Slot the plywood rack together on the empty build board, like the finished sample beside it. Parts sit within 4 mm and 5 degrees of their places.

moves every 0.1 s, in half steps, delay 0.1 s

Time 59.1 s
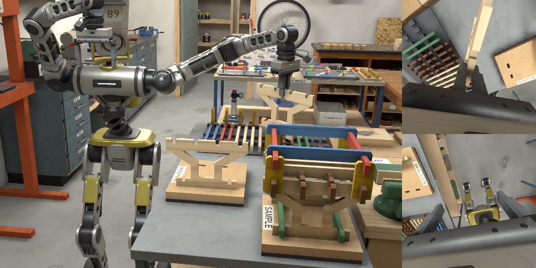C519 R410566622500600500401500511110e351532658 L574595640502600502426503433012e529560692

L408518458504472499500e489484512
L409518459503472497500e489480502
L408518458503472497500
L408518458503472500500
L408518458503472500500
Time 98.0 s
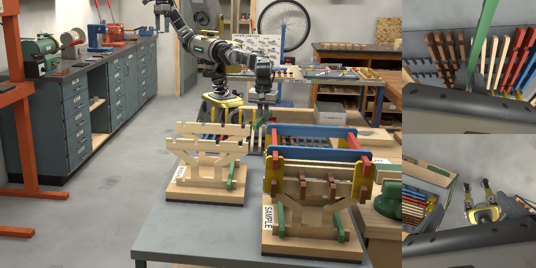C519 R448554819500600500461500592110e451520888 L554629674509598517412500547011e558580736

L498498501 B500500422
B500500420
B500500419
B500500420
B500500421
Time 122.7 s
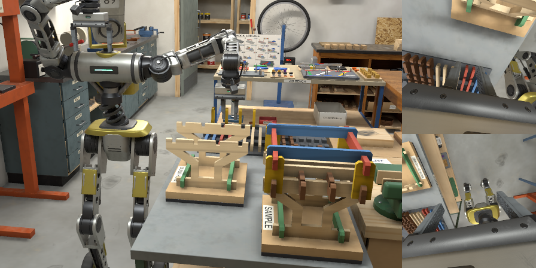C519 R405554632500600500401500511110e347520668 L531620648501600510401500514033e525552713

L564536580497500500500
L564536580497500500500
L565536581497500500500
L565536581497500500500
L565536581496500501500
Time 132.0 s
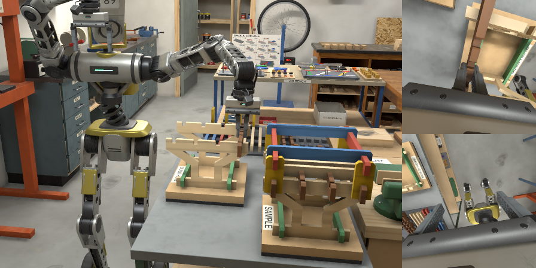C519 R405554632500600500401500511110e347521668 L534617590500600499401500514012e515555659

hold
hold
hold
L500490500
L501466502
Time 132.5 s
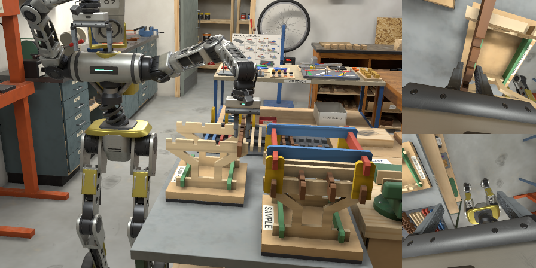C519 R405554632500600500401500511110e347521668 L534616590500600499401500514025e515554659

L505446512502500499508
L516448539
L529464567
L538484586
L536496588
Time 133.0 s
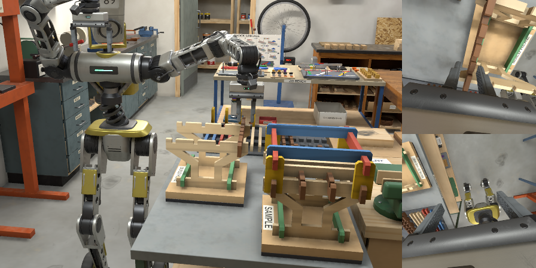C519 R405554632500600500401500511110e347521668 L538606600501600500401501514033e519552668

L530502574
L527502561
L526502557
L523502554e518542545
L519504550e508514543
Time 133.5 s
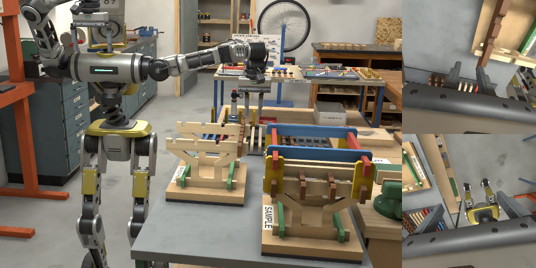C519 R405554632500600500401500511110e347521668 L546606618500600500401500514033e529562687

L519504547e500484545
L520506551e495472549
L528520566e491470560
L535536581e488470569
L539544588
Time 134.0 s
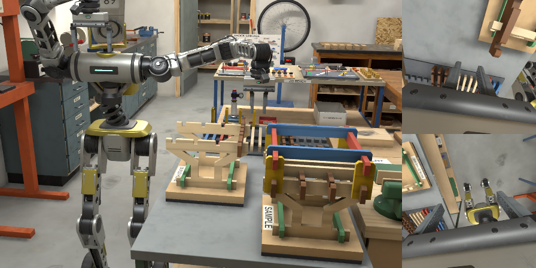C519 R405554632500600500401500511110e347521668 L553610634501600500401501514033e530560700

L537546589
L536546588
L536544588
L536544588
L538544586
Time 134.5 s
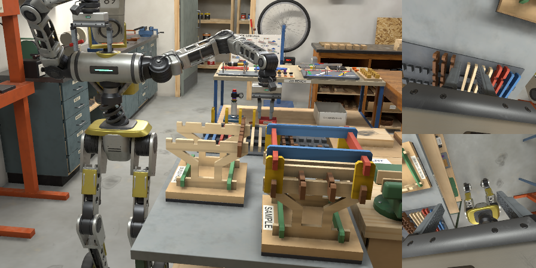C519 R405554632500600500401500511110e347521668 L564622658500600500401500514033e526555717

L538544586
L538544586
L538544586
L538544586
L536544585
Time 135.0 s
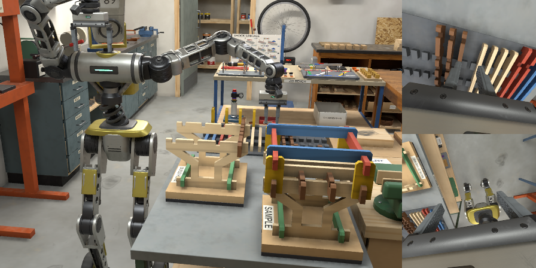C519 R405554632500600500401500511110e347520668 L575636684500600500401500514033e523558728

L535542583
L529534570
L522524550
L512514526
hold
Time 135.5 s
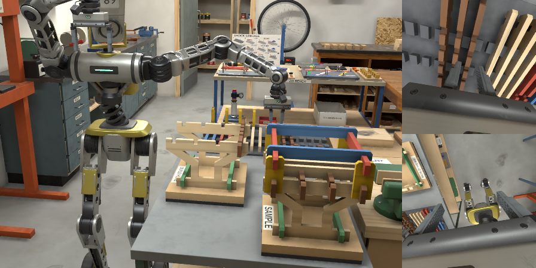C519 R405554632500600500401500511110e347520668 L582644700500600500401500514033e523564732

hold
hold
hold
L499522498500502500488
L499544498
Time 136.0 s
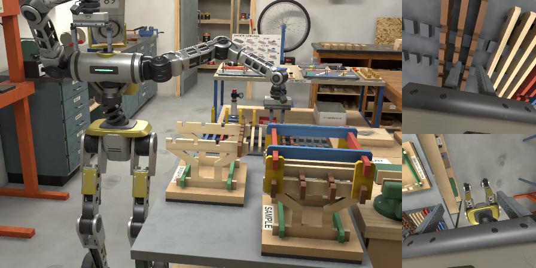C519 R405554632500600500401500511110e347520668 L582644700501600500401501514033e523564732

L500550500501500502500
L500544500
L500540500
L500534500
L500520500
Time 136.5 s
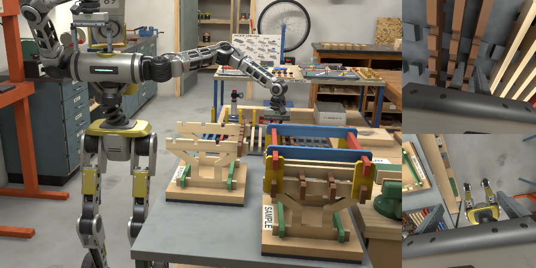C519 R405554632500600500401500511110e347520668 L582657700500600501401500514021e525570730

L500506500
hold
L500498500500500500479
hold
hold
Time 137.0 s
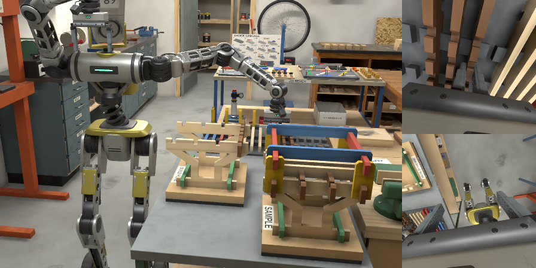C519 R405554632500600500401500511110e347520668 L582658700500600501401500514011e525570729

hold
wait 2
L499470498
L498440494
L485424476
L471422454e486452502
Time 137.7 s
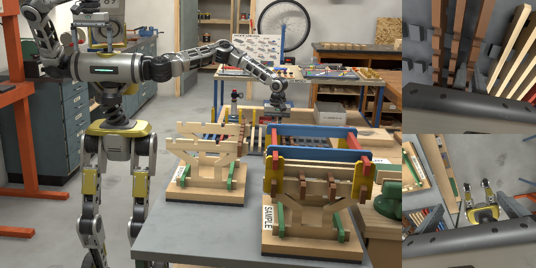C519 R405554632500600500401500511110e347520668 L581650699500600501401500514012e524567731

L462426438e488452495
L458434430e491462492
L457438429e494468490
L457438429e495470485
L457436429
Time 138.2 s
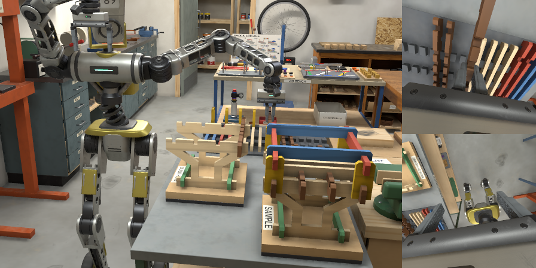C519 R405554632500600500401500511110e347520668 L571631681500600501401500514012e521556729

L458436428
L458438428
L457438429
L456438427
L454440426
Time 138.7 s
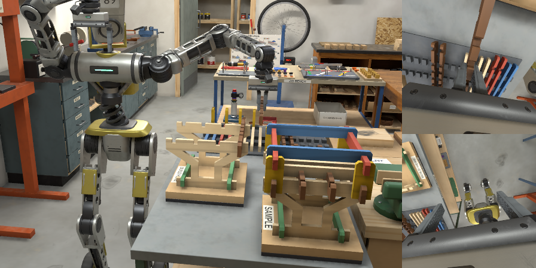C519 R405554632500600500401500511110e347520668 L559613661500600501401500514011e521550723

L453450421
L452460417e510492447
L450476414
L447488411497500500500
L448496410
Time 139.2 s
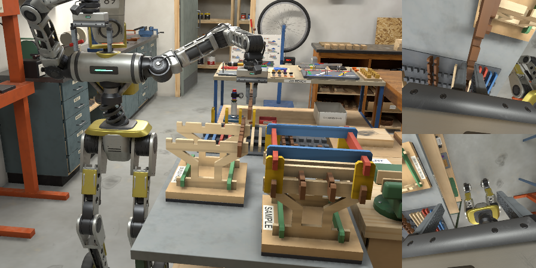C519 R405554632500600500401500511110e347521668 L543602637500600501401500514011e525549706

L448498410e508510424
L447500408e500504421
L446500410e491494416
L446504410e478480416
L447506408
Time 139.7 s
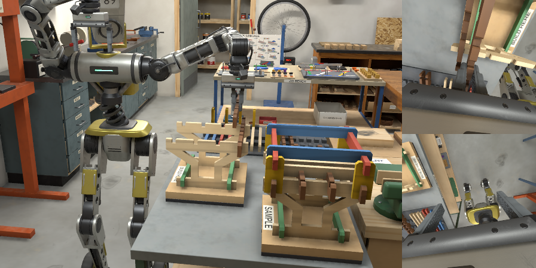C519 R405554632500600500401500511110e347521668 L530603615500600501401500514011e525550689

L447506408
L447508411
L458518433
L475524458
L491514481
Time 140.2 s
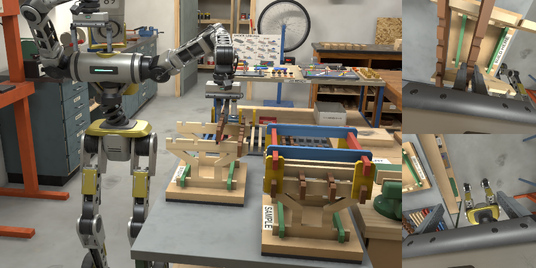C519 R405554632500600500401500511110e347521668 L517607594500600501401500514011e515545666

L498502494
hold
hold
L500504497502500499500
L500508497
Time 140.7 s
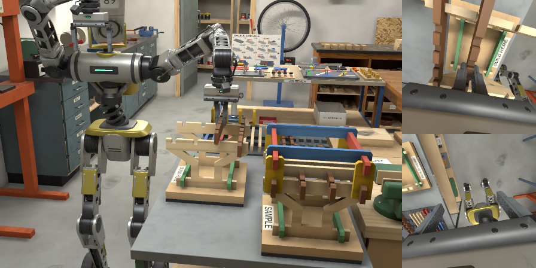C519 R405554632500600500401500511110e347521668 L516608593500600500401500514011e513545664

L499508498
L500508500
L500510500
L500512500
L500512500
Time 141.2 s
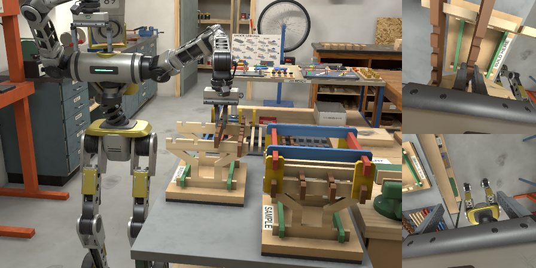C519 R405554632500600500401500511110e347521668 L516611592500600501401500514011e513546663

L500512500
L501512502
L503512500
L501510502
L498510501
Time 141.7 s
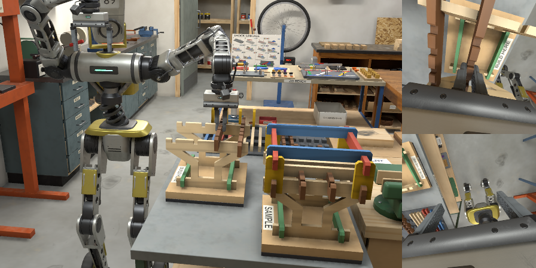C519 R405554632500600500401500511110e347521668 L516613592500600501401500514011e514547663

L500512500
L501512502
L501514502
L500514503
L500514503
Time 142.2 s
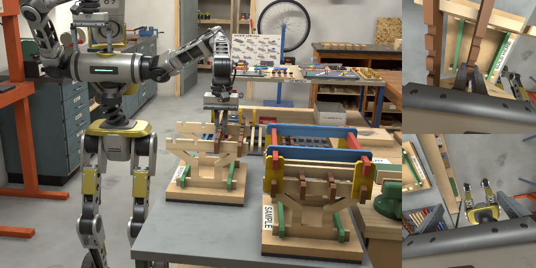C519 R405554632500600500401500511110e347521668 L516615592500600500401500514011e514547663

L500514503
hold
L501506504503500500500
hold
hold
L500500500500500500500
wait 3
L500500500500500500514
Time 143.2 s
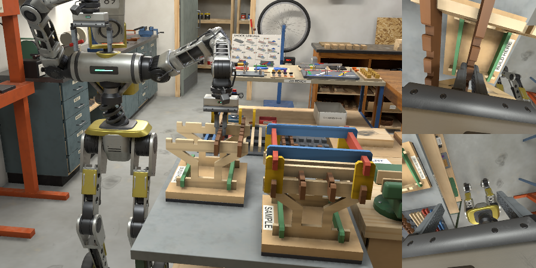C519 R405554632500600500401500511110e347521668 L516616592500600500401500514011e514548663

hold
hold
hold
L501490502
L501462504503500500500
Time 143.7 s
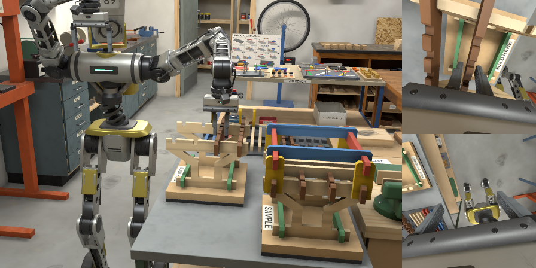C519 R405554632500600500401500511110e347521668 L516616592500600500401500514025e514548663

L512446516503500500508
L531452545
L550472573
L559488587
L562498590e544532591
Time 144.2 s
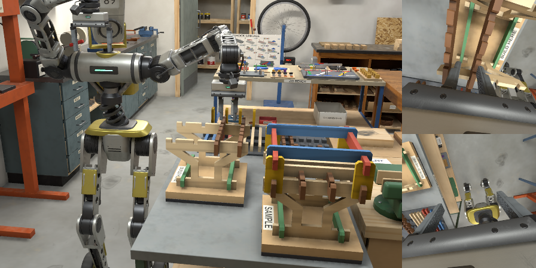C519 R405554632500600500401500511110e347521668 L524606604500600501401500514033e519547673

L557502588e529520586
L557502588e515506582
L560504591502500499500e507500581
L563508591e501500581
L560524588
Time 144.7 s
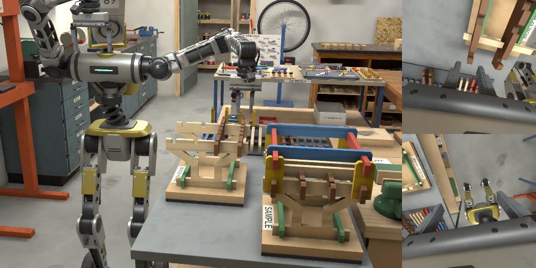C519 R405554632500600500401500511110e347521668 L542607630500600500401500514033e527552700

L558538585
L558544585
L558544585
L556544583
L555544582
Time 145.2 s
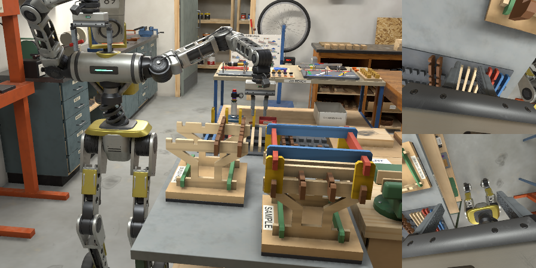C519 R405554632500600500401500511110e347521668 L557617650500600501401500514033e525551713

L555544582
L558544582
L558544582
L555546582
L555546582499500498500
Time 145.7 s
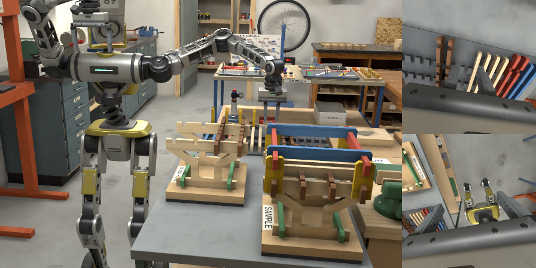C519 R405554632500600500401500511110e347521668 L572629673500600501401500514033e524554721

L555544582
L555544582
L553542576
L544534563
L531524545
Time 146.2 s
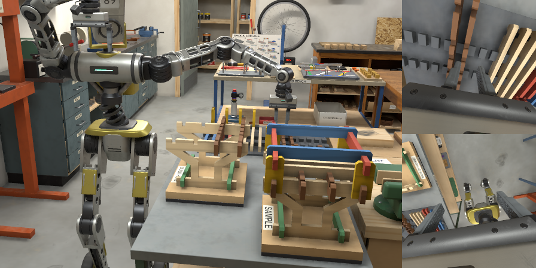C519 R405554632500600500401500511110e347521668 L588642696500600500401500514033e526565725

L515512521
hold
hold
hold
L500522500500500500488
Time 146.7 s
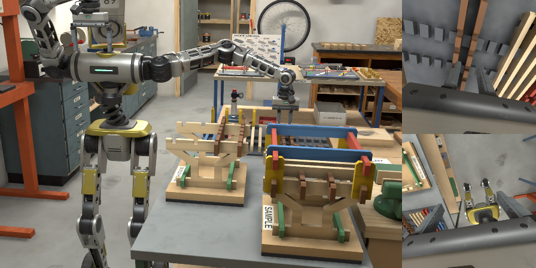C519 R405554632500600500401500511110e347521668 L590644698501600500401501514033e527566724

L500546500
L500550500
L500544500
L500538500
L500534500e508512485
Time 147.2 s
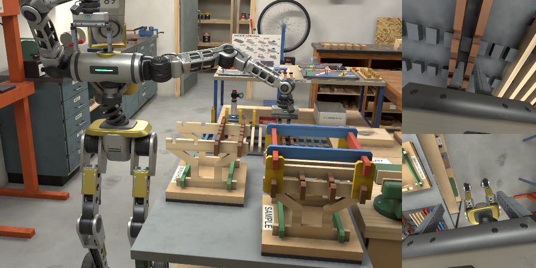C519 R405554632500600500401500511110e347521668 L590656699500600500401500514021e528572723

L500520500
hold
hold
L500500500501500502479
L500500500
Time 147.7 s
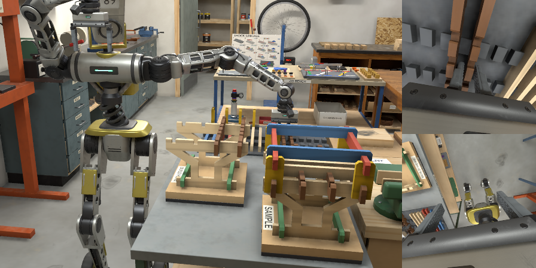C519 R405554632500600500401500511110e347521668 L590658699500600500401500514021e529573721

hold
hold
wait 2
L499470498
L495440494
L480424480
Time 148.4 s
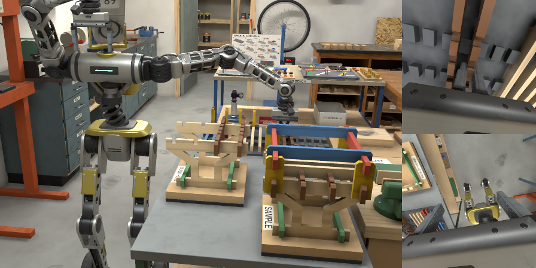C519 R406554632500600500401500511110e347521668 L590654698500600501401500514012e529572721

L463422458
L453428443
L445436436
L444438435
L444438435
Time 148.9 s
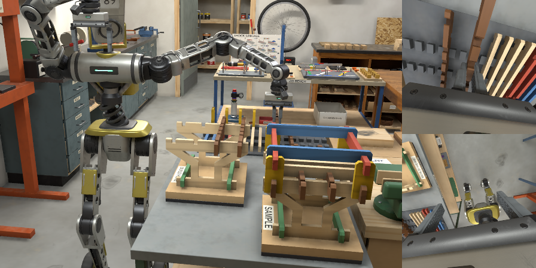C519 R405554632500600500401500511110e347521668 L578635685500600501401500514012e524558725

L444440435
L444440435
L444440435e491468487
L444440435e491470484
L444440435e494476481
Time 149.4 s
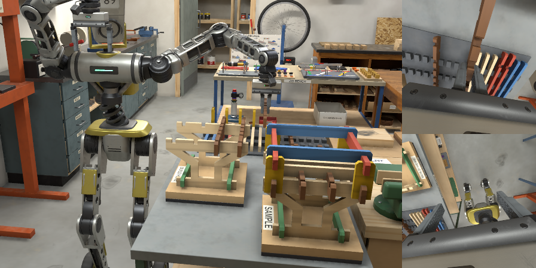C519 R405554632500600500401500511110e347520668 L561616666500600501401500514012e520547723

L444440432e496480477
L444442432e499482472
L441450432e501484467
L437468427e503488461
L433488423
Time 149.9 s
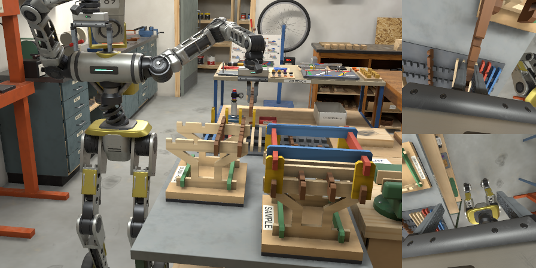C519 R405554632500600500401500511110e347521668 L547603649500600501401500514012e520543716

L432498419
L432500419497498500500
L431500420e506498437
L431500420e499494429
L432500419e493492424
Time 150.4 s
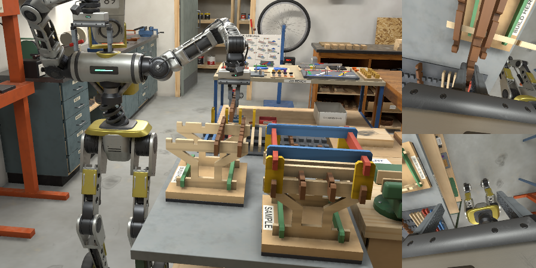C519 R405554632500600500401500511110e347520668 L525602625500600501401500513012e521542696

L432500419e483488422
L433502420e472482419
L432504419
L432508419
L436512423
